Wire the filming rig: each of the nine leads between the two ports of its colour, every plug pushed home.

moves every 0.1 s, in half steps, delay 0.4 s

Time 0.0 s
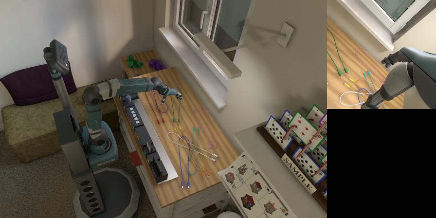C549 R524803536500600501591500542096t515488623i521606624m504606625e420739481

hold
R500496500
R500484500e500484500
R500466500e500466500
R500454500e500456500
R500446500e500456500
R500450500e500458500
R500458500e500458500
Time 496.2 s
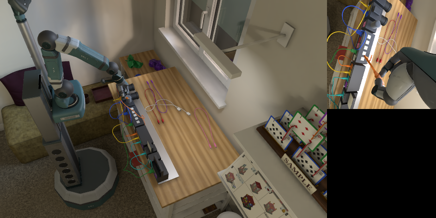C549 R454797535527578444526551582002t519533608i519554609m506545563e361693531

R496400495
R496408495
R499416496
R499436496
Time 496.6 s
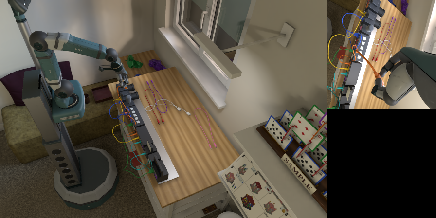C549 R453773535525579443524551582002t519533608i519554609m506545563e352694530

R499458496
R500480497
hold
hold
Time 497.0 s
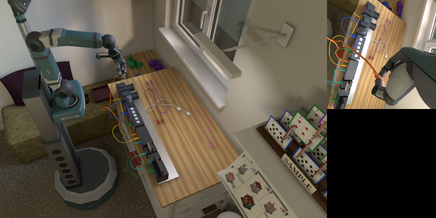C549 R453753535525579443524552582002t519533608i519554609m506545563e348694529

hold
hold
hold
R499500498
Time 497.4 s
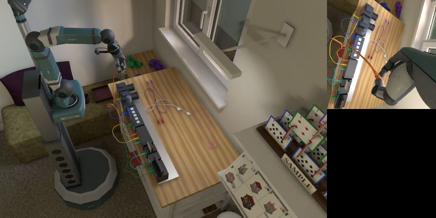C549 R452747534525579443524552582002t519533608i519554609m506545563e348694529

hold
hold
hold
hold
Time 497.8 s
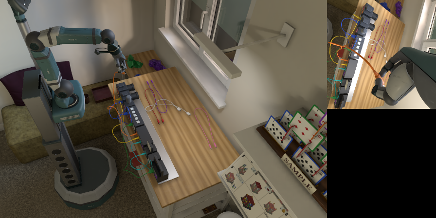C549 R452747534525579443524552582002t519533608i519554609m506545563e348694529

hold
Rt498514490
hold
hold
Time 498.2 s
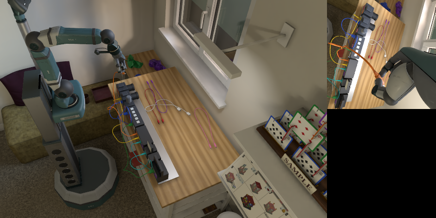C549 R452747534525579443524552582002t519533608i519554609m506545563e348694529

hold
hold
hold
hold
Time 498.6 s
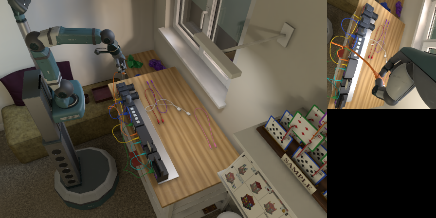C549 R452747534525579443524552582002t518533608i519554609m506545563e348694529

hold
hold
hold
hold
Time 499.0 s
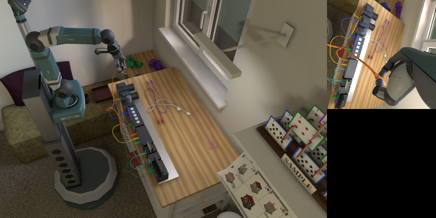C549 R452747534525579443524552582001t517533608i519554609m506545563e348694529

hold
hold
R500502503
R492506515500496503500
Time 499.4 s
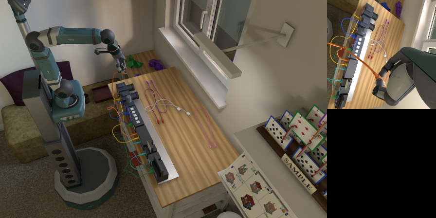C549 R452747534525579443524552582001t517533608i519554609m506545563e348694529

R482514531498488504500
R468526560500478506500
R456538584498470507500t500512492i504485489
R450546600498464507500t499510493i503486490
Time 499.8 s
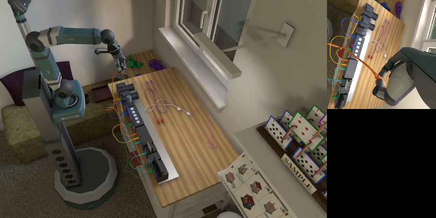C549 R452747534525579443524552582001t517533607i519554609m506545563e348694529

R446550609498462507500t500511492
R439550609497460508500t500513491i504483487
R432550608498460507500
R428558600498462504500
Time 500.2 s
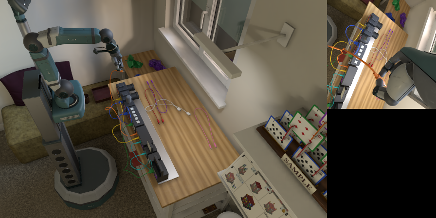C549 R446753546530579446510553584001t517533607i519554609m506545563e346695527

R426566594500464503500
R429572592501466502500
R432576592503468500500
R433578591503470500500
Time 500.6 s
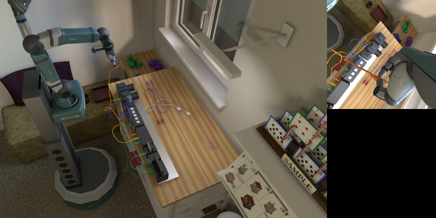C549 R435763567540580455483555582001t515533607i519554609m506545563e347695522

R432580589503470500500
R431580588503470500500
R429582586503472500500
R431584579503476500500
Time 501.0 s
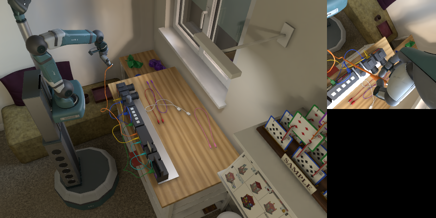C549 R422779586549580466462555575001t515533607i519554609m506545563e352694521

R435590571503478500500
R434598561503480500500
R434604552501484502500t503513491
R435608547501484502500
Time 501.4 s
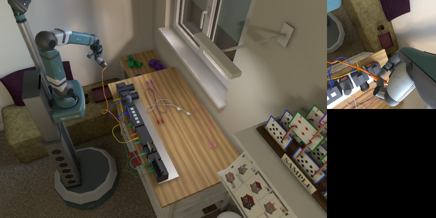C549 R409796604555581478447554565001t515533607i519554609m506545563e361693531

R436608543503484500500
R438608541503486500500
R445608538503490500500
R467610529504496502500
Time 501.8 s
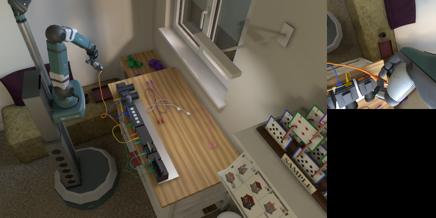C549 R398813615557581486438553558001t515533607i519554609m506545563e367696550

R495608515504506502500
R526606499507516502500
R549604486510522499500
R561590481513528499500
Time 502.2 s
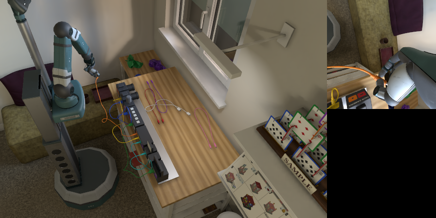C549 R386839625557582493432552551001t516533607i519554609m506545563e369705573

R567576479516530500500
R568560480517530498500
R565548483519530497500
R560538490519526497500
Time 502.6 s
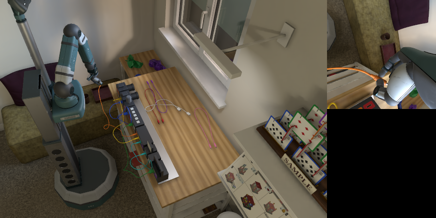C549 R390862626556582490437550560001t516533607i519554609m506545563e375720591

R553530496514520495500
R540520503509512498500
R525510504t503511493i503485489
R513504502502502499500t502507495i502489492m500500499
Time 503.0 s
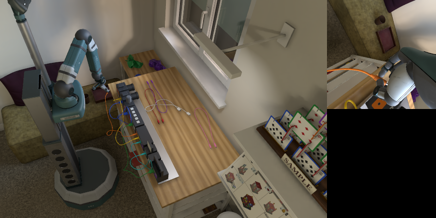C549 R404876622554583488453542577001t516533607i519554609m506545563e387731597

Rt503505496i502491493
Ri502490493
hold
hold
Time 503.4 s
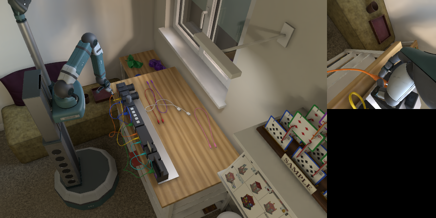C549 R412881622554583488461537584001t516533607i519554609m506545563e394737598

hold
hold
hold
hold
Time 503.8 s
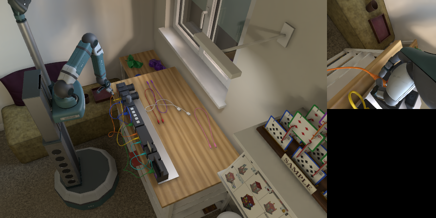C549 R413881622554583488462537585002t518533608i519554609m506545562e394737598

hold
hold
Rt498506496i502491494m500500501
hold
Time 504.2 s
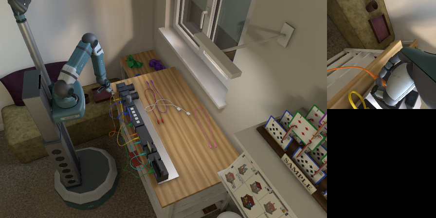C549 R413881622554583488462537585002t519533608i519553608m506545562e394737598

hold
hold
hold
hold
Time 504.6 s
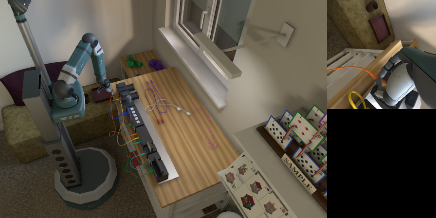C549 R413881622554583488462537585002t519533608i519553608m506545562e394737598

hold
hold
R497480500505510503500
R494456500512522508500
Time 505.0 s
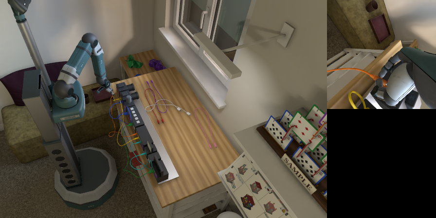C549 R413881622554583488462537585002t518533608i519553608m506545563e394737598

R493432501521534511500
R497420503525544516500
R511422509527548519500t500507495
R527432516527548519500t500509494i502489494
R538444519526546517500t500508494i502490494
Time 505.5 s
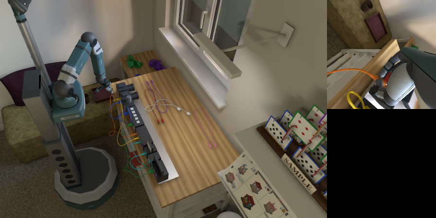C549 R412877622551585488468532589002t518533608i519553608m506545563e393733596

R544456523523540514500t500506495i502492495
R548476524516530510500i501492495
R551496525507518505500t501506498i500496499
R551510525501510502500t501508497i500495498
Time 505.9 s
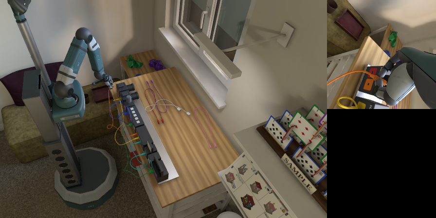C549 R413861624536593490498511599002t518533608i519553608m506545563e390721586

R539510517t501510496i501493496
R519504507t502512494i502492494
R506500500502500499500t502513493i502490493
Rt502514492i502490492
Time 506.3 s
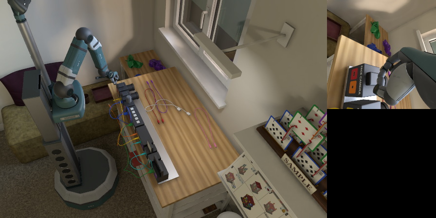C549 R421855629527596494520500598000t517536604i521548605m506545563e393719583

Rt502511494i502492494m500500498
R500500500t501506497i501496497m500501497
Rt500502499i500500499
Rt500499500i500502500m500500501
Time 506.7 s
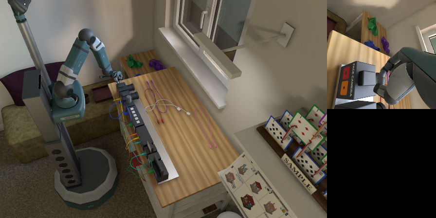C549 R428856632527596493523500597000t517538605i520548606m506545563e395721583

Rm500499504
Rm500498505
Rt501503499i501498499m500498505
Rt501509496i501493496m500499503
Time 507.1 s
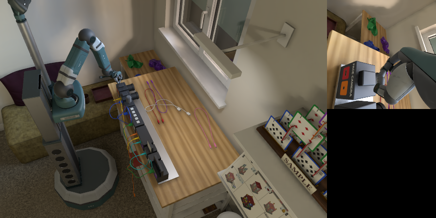C549 R428856632527596494523500597000t517538605i520549606m506546560e396721583

Rt502514492i502488492m500500501
Rt502510494i502491494m500501497
Rt501505497i500495497m500500497
Rt501501499i501499499m500500497
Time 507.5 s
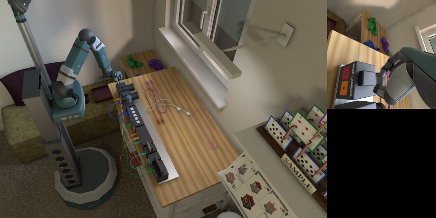C549 R428856632527596494523500597000t517537605i520550606m506544564e396721583

Rt500498500i500502501m500501497
Rm500501500
Rm500500503
Rt501502499i501498499m500499505
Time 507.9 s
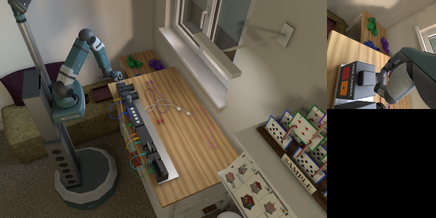C549 R428856632527596494523500597000t517539605i520549606m506544564e396721583

Rt502508496i502492495
Rt502513493i502488492m500500501
Rt502511494i502491494m500500497
Rt501506497i501495497
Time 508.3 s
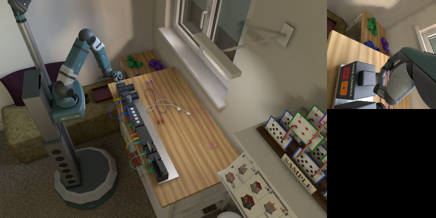C549 R428856632527596494523500597000t517537605i520551607m506545563e396721583

Rt500501499i500499499
Rt500498500i500502501m500501497
Rm500501500
Rm500500502
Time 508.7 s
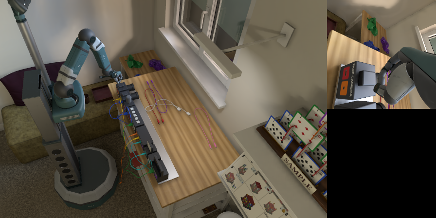C549 R428856632527596494523500597000t518539605i520549606m506544566e396721583

Rt501502499i501498499m500499505
Rt501508496i501493495
Rt502514493i503488492m500500501
Rt501511495i501491494m500500497
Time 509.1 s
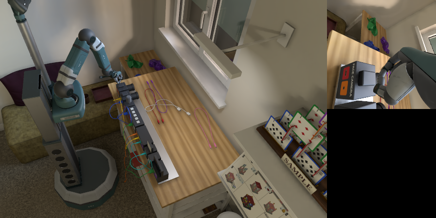C549 R428856632527596494523500597000t517537605i520551607m506545562e396721583

Rt501506498i500494497
Rt501501500i501499500m500500497
Rt500498500i500502501m500501497
Rm500501500
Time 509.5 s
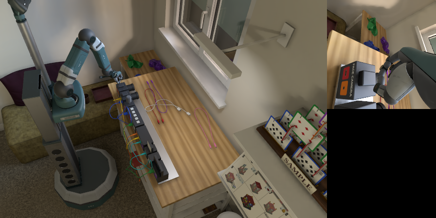C549 R428856632527596494523500597000t518538604i521550606m506544567e396721583

Rm500500503
Rt500504498i500497498m500499505
Rt501510495i501491494m500499503
Rt502513493i502488492m500500499
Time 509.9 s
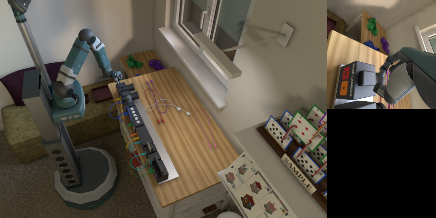C549 R428856632527596494523500597000t518538605i521550607m506544563e395721583

Rt502509495i502492494m500500497
Rt501504498i501495497
Rt501500500i500500501m500500497
Rt500498501i500502501m500501498
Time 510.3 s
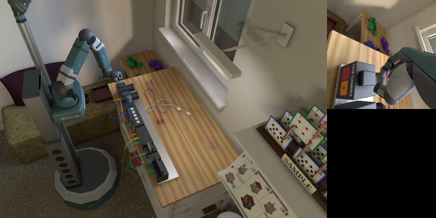C549 R428856632527596494523500597000t517538604i520550606m506544566e396721583

Rm500501501
Rt500499500m500500503
Rt501504498i501496498m500499505
Rt502510494i502491494m500499503
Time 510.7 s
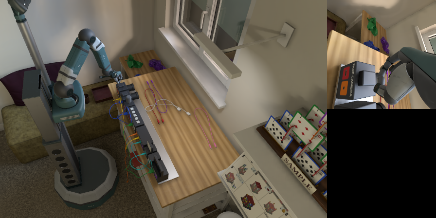C549 R428856632527596494523500597000t518538605i521549606m506544563e396721583

Rt502513493i502488492m500501500
Rt501509496i501492495m500500497
Rt501504498i501497498m500500497
Rt500499500i500501500m500500497
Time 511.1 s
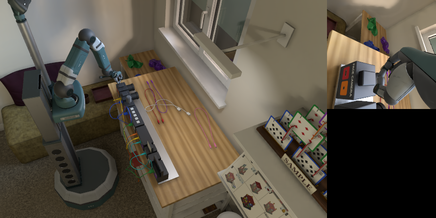C549 R428856632527596494523500597000t518537605i520551607m506544565e396721583

Rt500498500i500502501m500501498
Rm500500501
Rt500501500i500499500m500500504
Rt501508497i501493496
